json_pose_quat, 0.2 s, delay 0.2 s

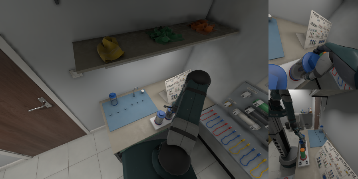R 469 -290 182, 3 4 -100, 75 -66 0, 72, tips 9 3 124, 25 89 126, 8 90 125. Base. Head -10 49. Camera 17 159 1078, 65 -11 -75, -17 -98 0
{"arm": {"position": [0.469, -0.290, 0.182], "rotation": [0.010, -0.911, -0.413, -0.023], "gripper": 0.072, "thumb": [0.009, 0.003, 0.124], "index": [0.025, 0.089, 0.126], "middle": [0.008, 0.090, 0.125]}, "base": [0.000, 0.000, 0.000], "head": [-0.175, 0.854]}

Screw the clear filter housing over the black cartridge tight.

{"arm": {"position": [0.467, -0.292, 0.182], "rotation": [0.014, -0.919, -0.393, -0.035], "gripper": 0.057, "thumb": [0.021, 0.041, 0.120], "index": [0.022, 0.071, 0.125], "middle": [0.006, 0.071, 0.123]}}
